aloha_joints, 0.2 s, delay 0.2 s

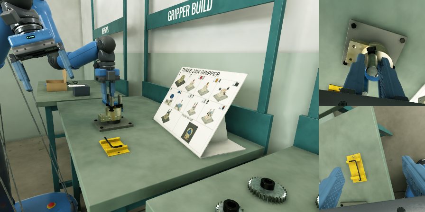R joints 26 -6 140 0 -110 -135, 392 -367 239, 38 -18 -91, -88 -36 -30, 94. L joints -31 19 91 0 -110 -26, 477 -25 129, 0 0 -100, 84 54 0, 25. Torso joints 805. Base. Camera 640 -897 305, 8 97 -24, 100 -7 3
[-0.547, 0.330, 1.590, -0.004, -1.920, -0.455, 0.26, 0.455, -0.098, 2.449, 0.004, -1.918, -2.365, 1.00, 0.805, 0.000, 0.000, 0.000]

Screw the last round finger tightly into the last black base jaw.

[-0.543, 0.335, 1.587, -0.003, -1.925, 0.432, 0.26, 0.455, -0.098, 2.449, 0.004, -1.918, -2.365, 1.00, 0.805, 0.000, 0.000, 0.000]
